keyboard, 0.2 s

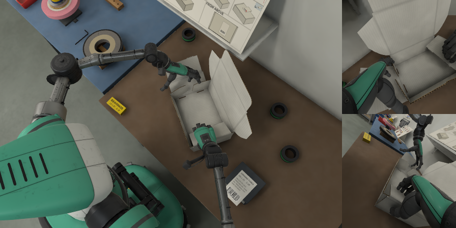R 1 1119 329, -5 98 18, -29 -18 94, 53, tips 16 11 125, 21 79 125, 4 78 126, -12 72 121, -28 75 109. L -73 1091 558, -1 92 -39, -96 -12 -25, 96, tips 15 36 107, 21 -130 107, 4 -130 108, -18 -95 118, -31 -125 83. Base. Camera 1183, -10 92 37, 99 11 0

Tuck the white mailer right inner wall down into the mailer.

R> x3 L> d1 ring 2 8 0
